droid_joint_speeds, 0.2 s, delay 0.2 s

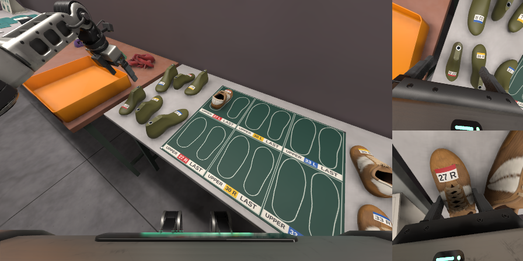R joints 102 103 -126 46 -66 56 -31, 179 -790 24, 25 -15 -96, 52 85 0, 66. L joints 83 37 -69 54 -101 83 -11, 634 307 153, 26 -13 -96, -43 -90 0, 110. Torso joints 362. Base. Head 0 53. Camera 115 0 447, 61 0 -80, 0 -100 0

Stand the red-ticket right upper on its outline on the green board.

[-0.40, 0.18, 1.07, 0.29, -0.54, 0.50, 0.25, 0.44, 0.00, 0.00, 0.00, 0.00, 0.00, 0.00, 0.00, 0.00, 0.000, 0.000, 0.000, 0.00, 0.00, 0.00]
